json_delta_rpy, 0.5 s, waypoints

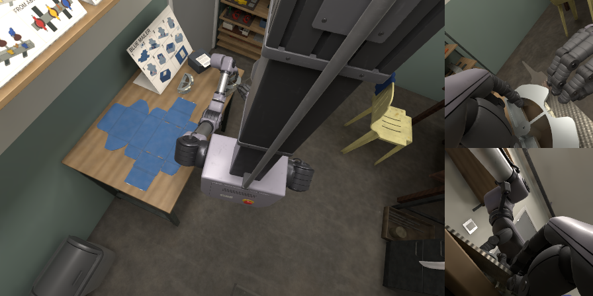R 656 75 838, 61 79 -6, -2 9 100, 0, tips 16 39 124, 21 53 125, 5 54 125, -11 54 122, -29 50 109. L 693 140 855, 1 0 -100, -76 65 -1, 52, tips 15 0 126, 24 -89 127, 5 -44 73, -11 -40 65, -27 -38 58. Base. Camera -300 98 1940, 43 -1 -90, 20 -97 10

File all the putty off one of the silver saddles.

{"right": {"position": {"x": -9.8, "y": 8.4, "z": 0.6}, "rotation": {"roll": 0.2, "pitch": 0.1, "yaw": 0.0}, "thumb": {"thumb_x": 6.2, "thumb_y": 35.8, "thumb_z": -19.9}, "index": {"index_x": -2.0, "index_y": -22.8, "index_z": -12.7}, "middle": {"middle_x": 0.0, "middle_y": -10.9, "middle_z": -5.9}, "ring": {"ring_x": 0.0, "ring_y": -3.6, "ring_z": -1.7}, "little": {"little_x": -0.2, "little_y": 0.4, "little_z": 0.0}}, "left": {"position": {"x": -3.9, "y": -0.7, "z": -8.9}, "rotation": {"roll": -0.8, "pitch": -0.4, "yaw": -0.4}, "grip": 0.63, "thumb": {"thumb_x": -0.1, "thumb_y": 3.9, "thumb_z": -1.0}, "index": {"index_x": 0.5, "index_y": -7.7, "index_z": -0.6}, "middle": {"middle_x": 0.0, "middle_y": 0.0, "middle_z": 0.1}, "ring": {"ring_x": 0.0, "ring_y": 0.0, "ring_z": 0.1}, "little": {"little_x": 0.0, "little_y": 0.0, "little_z": 0.1}}, "base": {"forward": 0.1, "left": 0.1, "turn_left": 0.0}}
